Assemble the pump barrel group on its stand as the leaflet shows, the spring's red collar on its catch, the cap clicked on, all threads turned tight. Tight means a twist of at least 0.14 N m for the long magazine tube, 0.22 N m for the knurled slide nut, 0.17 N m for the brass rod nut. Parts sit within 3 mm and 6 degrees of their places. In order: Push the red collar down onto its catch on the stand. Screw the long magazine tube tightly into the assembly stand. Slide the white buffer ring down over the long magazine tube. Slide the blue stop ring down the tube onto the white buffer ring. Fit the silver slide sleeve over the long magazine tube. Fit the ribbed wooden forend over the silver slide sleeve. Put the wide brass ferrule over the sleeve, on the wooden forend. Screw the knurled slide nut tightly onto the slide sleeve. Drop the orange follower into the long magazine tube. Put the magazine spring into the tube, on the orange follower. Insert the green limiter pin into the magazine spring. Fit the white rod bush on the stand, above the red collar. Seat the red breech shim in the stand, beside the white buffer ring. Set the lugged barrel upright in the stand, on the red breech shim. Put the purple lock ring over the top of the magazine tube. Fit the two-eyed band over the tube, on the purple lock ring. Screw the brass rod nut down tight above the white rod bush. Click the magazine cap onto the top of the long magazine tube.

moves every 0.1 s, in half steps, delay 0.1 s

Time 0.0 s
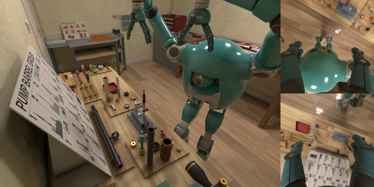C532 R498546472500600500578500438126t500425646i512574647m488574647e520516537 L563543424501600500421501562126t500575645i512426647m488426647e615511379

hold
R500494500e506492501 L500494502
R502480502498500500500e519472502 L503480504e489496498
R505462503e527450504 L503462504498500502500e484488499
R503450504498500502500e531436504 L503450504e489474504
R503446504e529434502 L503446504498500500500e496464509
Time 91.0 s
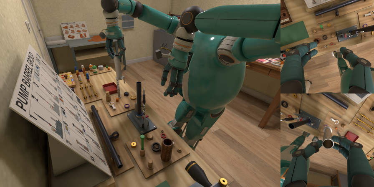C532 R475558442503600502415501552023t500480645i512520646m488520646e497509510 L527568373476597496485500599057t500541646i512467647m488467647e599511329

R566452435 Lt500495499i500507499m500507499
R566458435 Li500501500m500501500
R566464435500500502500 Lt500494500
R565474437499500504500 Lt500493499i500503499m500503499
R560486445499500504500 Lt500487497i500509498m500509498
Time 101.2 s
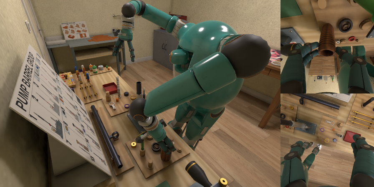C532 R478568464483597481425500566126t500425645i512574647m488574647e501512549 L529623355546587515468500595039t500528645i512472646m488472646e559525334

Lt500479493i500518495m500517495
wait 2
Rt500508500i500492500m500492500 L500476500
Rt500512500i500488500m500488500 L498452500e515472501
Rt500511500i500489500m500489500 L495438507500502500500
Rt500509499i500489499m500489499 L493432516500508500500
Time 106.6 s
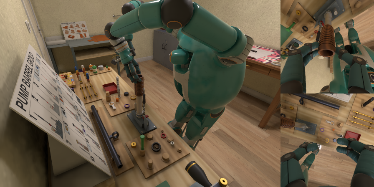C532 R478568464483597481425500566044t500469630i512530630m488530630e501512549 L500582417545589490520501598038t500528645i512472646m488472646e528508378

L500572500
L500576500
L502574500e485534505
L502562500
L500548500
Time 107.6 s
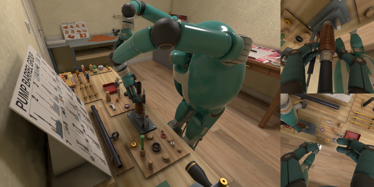C532 R478568464483597481425500566044t500469630i512530630m488530630e501512549 L500609417545589490520501598040t500529645i512472646m488472646e523521379

Lt500503500i500497500m500496500
Lt500502500i500497500
Lm500498500
Lt500501500i500499500
Lt500501500
Lt500502500
hold
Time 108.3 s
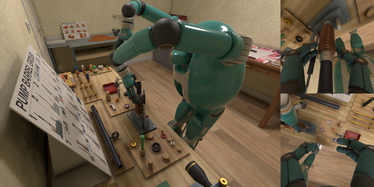C532 R478568464483597481425500566044t500469630i512530630m488530630e501512549 L500609417545589490520501598048t500533645i512468646m488468646e523521379

hold
R505526503502494500500t500498500i500502500m500502500 L494478501
R511556506504488499500 L488454502
R519582510508482498500e490526502 L484442503
R521598512510478498500e487532499 L486438503
R521606512510476498500e485542497 L486434503
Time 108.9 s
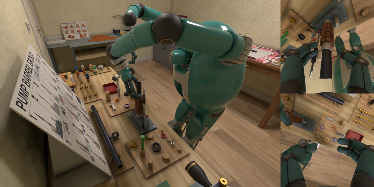C532 R481585466486598484417497555048t500467630i512532630m488532630e499517549 L497597417545589490520501598048t500534645i512468646m488468646e524516380

R519606512510474498500e483548495 L487432499498498502500
R519606512509472496500e484548491 L493424487499492513500t500496500i500503500m500503500
R519608514511472496500e483550487 L506418468501488524500t500498500i500502500m500501500
R519604512512468498500e484550483 L528426447501484533500t500494499i500505499m500505499
R519608512512466498500e483556477 L550450428499482535500t500500501i500500501m500500501
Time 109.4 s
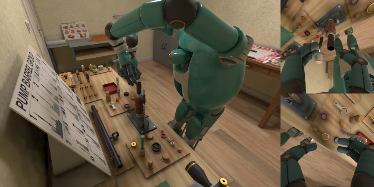C532 R487614470493599491405496531048t500467630i512532630m488532630e494531546 L498577411531595493511504599043t500531645i512470646m488470646e536501371

R515606511512464498500e484556473 L563466419499482535500i500499500
R510602510512466498500 L566476417501484535500t500502501m500498501
R506586507510474498500 L570482416501484535500e633486403
R503560504506482499500 L570484416501484535500
R500532502502490500500 L568482416501486535500
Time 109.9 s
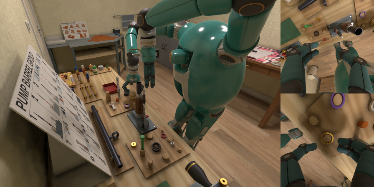C532 R489638472496600499400496503048t500467630i512532630m488532630e492544539 L515570389498600496493504600045t500531646i512469646m488469647e571494344

R503518504 L567490419501488533500
L554488434501490526500
L537492453502492518500
L519496474500496510500
R498500500502500500500 L506498491
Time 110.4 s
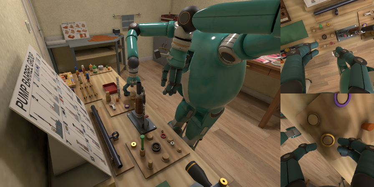C532 R490640472497600499400497502048t500467630i512532630m488532630e492545539 L527568374476597496485500599045t500531646i512469646m488469647e600509330

L502500498
R500500500500500500500
hold
hold
R500512500
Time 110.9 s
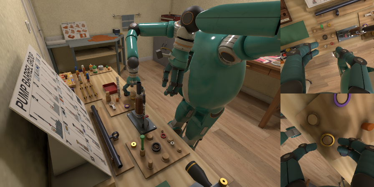C532 R490640472497600500400497502048t500467630i512532630m488532630e492545538 L528568374476597496485501599045t500531646i512469646m488469647e600509330

R500522500
R500526500
R498522500
R498520500
R500518500
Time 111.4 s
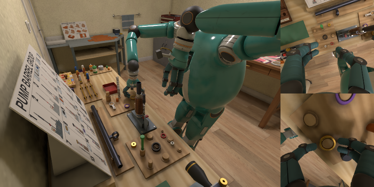C532 R490646472497600500400497502048t500467630i512532630m488532630e492549537 L528568374476597496485501599045t500531646i512469646m488469647e600509330

R500512500
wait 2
Rt500504500i500496500m500496500
Ri500495500m500495500
Rt500504500
Rt500506500i500495500m500495500
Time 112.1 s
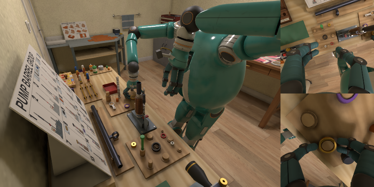C532 R490647472497600500400497502041t500470630i512528630m488528630e492550537 L528568374476597496485501599045t500531646i512469646m488469647e600509330

Ri500495500m500495500
Rt500500499i500499500m500499500
Rt500504498i500497499m500496499
Rt500509496i500493497m500493497
Rt500513495i500490496m500490496
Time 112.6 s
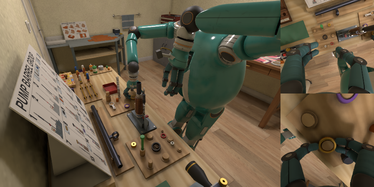C532 R490647472497600500400497502037t500472629i512526631m488526631e492550537 L528568374476597496485501599045t500531646i512469646m488469647e600509330

hold
Rt500512495i500489496m500489496
Rt500512495
hold
R500498500
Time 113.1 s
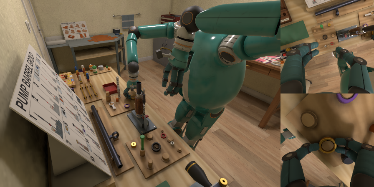C532 R490647472497600500400497502034t500474629i512525630m488525630e492550537 L528568374476597496485501599045t500531646i512469646m488469647e600509330

R500486500
R499472496
R500456482
R501440465t500511495i500491496m500490496
R500426449i500491497
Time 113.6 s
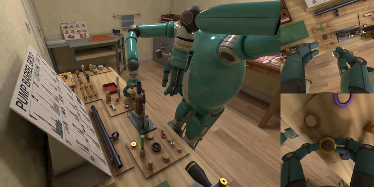C532 R490640470497600499400497502034t500474629i512525630m488525630e491545536 L528568374476597496485501599045t500531646i512469646m488469647e600509330

R500416441t500511496
R500414441
R502412440e492452453
R502414440e496452450
R504414440502500500500
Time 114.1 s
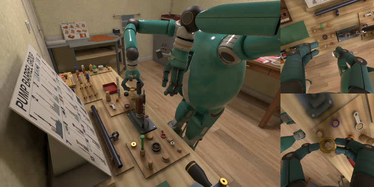C532 R490617454497600500400497502035t500474629i512525630m488525630e489533524 L528569374477597496485501599045t500531646i512469646m488469647e600510330

R503410438
R508416439
R510416439
R513416436t500510496i500492497m500491497
R521422434
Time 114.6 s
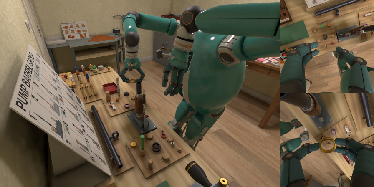C532 R491594437497600501400497502035t500474629i512525630m488525630e492522509 L528568374476597496485501599045t500531646i512469646m488469647e600510330

R527430433
R532450428
R534472429
R525504454e515496454
R510526480
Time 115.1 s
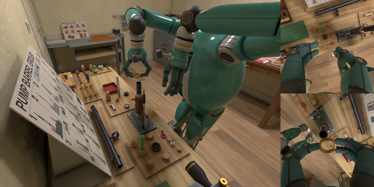C532 R500580419497600501400496502035t500474629i512525630m488525630e497517492 L528568374476597496485501599045t500531646i512469646m488469647e600510330

R501526496
R500514500
R500508500
R500508500
R500506500
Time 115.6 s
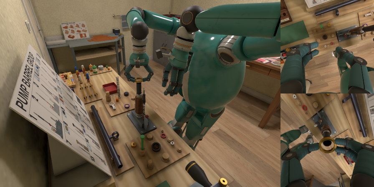C532 R500585417496600501400496502035t500474629i512525630m488525630e497519492 L528568374476597496485501599045t500531646i512469646m488469647e600510330

hold
R500502500
hold
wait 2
R500508500
R502520500
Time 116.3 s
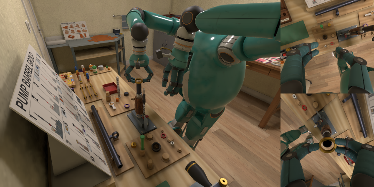C532 R500586417496600501400496502035t500474629i512525630m488525630e497519492 L528568374476597496485501599045t500531646i512469646m488469647e600510330

R502538500
R500550500
R500554500
R500546500
R500536502
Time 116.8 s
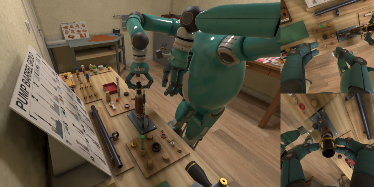C532 R500598417496600501400496502035t500474629i512525630m488525630e495526490 L528568374476597496485501599045t500531646i512469646m488469647e600510330

R500522500
R500516500
R500512500
R500514500
R500516500
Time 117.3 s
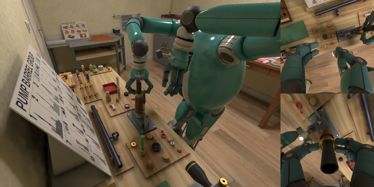C532 R501603417496600501400496502035t500474629i512525630m488525630e495529490 L528568374476597496485501599045t500531646i512469646m488469647e600510330

R500518500
R500518500t500507497i500494498m500493498
R500512500t500503499i500498499m500497499
Rt500499500i500501500m500501500
Rt500498500i500502500m500502500
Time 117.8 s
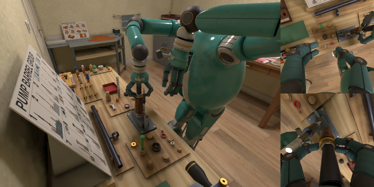C532 R501607417496600501400496502036t500473630i512526630m488526631e495531490 L528568374476597496485501599045t500531646i512469646m488469647e600510330

R500500500t500497500i500503500m500503500
Rt500497500i500504500m500504500
Rt500497500i500503500
Rm500502500
Rt500499500
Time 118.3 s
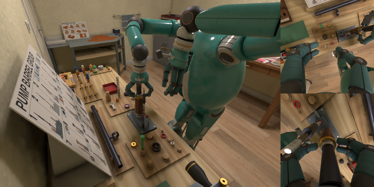C532 R501607417496600501400496502045t500468630i512530630m488531631e495531490 L528568374476597496485501599045t500531646i512469646m488469647e600510330

hold
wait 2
R499486516 L497522496502504498500t500502500i500499501m500499500
R499470535 L492548493503510493500e492500500
R496460550496508501500 L488570490504516491500i500499500e482498502
R492454559495518503500 L485586489506520489500
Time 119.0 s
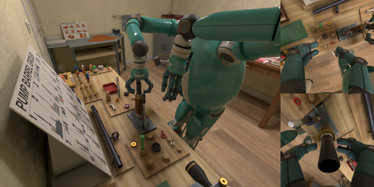C532 R500603422496600500400496503045t500468630i512530630m488531631e494529494 L527575373479598498490499599047t500533646i512468647m488469647e599510330

R481444567491530504500 L487596488505522487500
R470440572489538504500e500454596 L487598486505522487500
R462440573487540505500e506458599 L487596488507524486500e449516498
R458438574486538503500e511464600 L487596486507526486500e442528498
R456442573486536503500 L487596486509526484500e437532501
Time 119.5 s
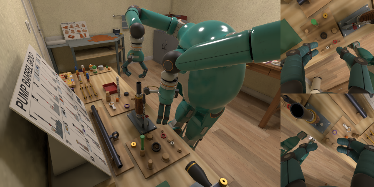C532 R492586443490599490407494537045t500468630i512530630m488531631e493516523 L523604369495599509513492599047t500533646i512468646m488469647e584513330

R456442571486534503500 L485594489508526482500e427534505
R456440571486532503500 L481592490507526484500e424538510
R455442569488530502500 L481592490507524486500e425542514
R464456554490522500500 L486574493506518491500
R475470538494516499500 L489552496503510493500
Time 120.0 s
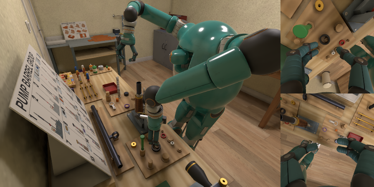C532 R480571461484597481422499562045t500468630i512530630m488531631e500511546 L520629366513598516533481593047t500533646i512468646m488469647e564524332

R486482521498508500500 L493526497
R493492508 L498510498500502500500
R498498502500502500500
R500502500
hold
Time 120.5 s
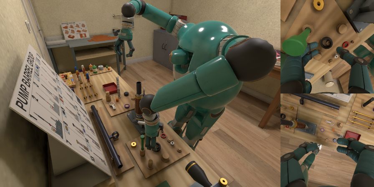C532 R478568464483597481425500566045t500468630i512530630m488531631e502511549 L519632366514598516535480592047t500533646i512468646m488469647e562526333

hold
hold
Rt500496505i500506505m500505505
Rt500483514i500519514m500519514
Rt500470516i500534516m500533516
Rt500464510i500536510m500536510
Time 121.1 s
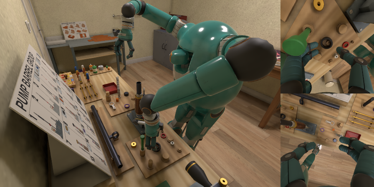C532 R478568464483597481425500566080t500452643i512549644m488549644e502511549 L519632366514598516535480592047t500533646i512468646m488469647e562526333

hold
Rt500485499i500511499m500511499
Ri500503500
Rm500501500
L500502500
L504518501500500502500
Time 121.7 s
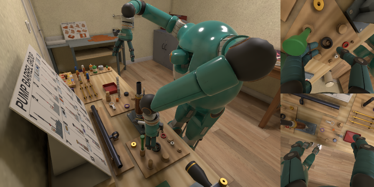C532 R478568464483597481425500566126t500424645i512574647m488574646e502511549 L519632366514598516535480592047t500533646i512468646m488469647e562526333

L507534505501500504500
L507536505501500504500
L505532505
L503528505500500502500
L505524503
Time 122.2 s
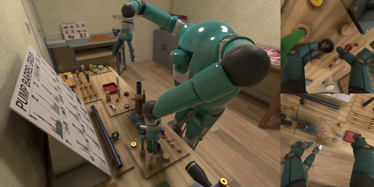C532 R478568464483597481425500566126t500424645i512574647m488574647e502511549 L520641367512598516535481592048t500533646i512468646m488469647e560531333

L502512502
hold
hold
Lt500495500i500504500m500505500
Lt500494500i500505500m500506500
hold
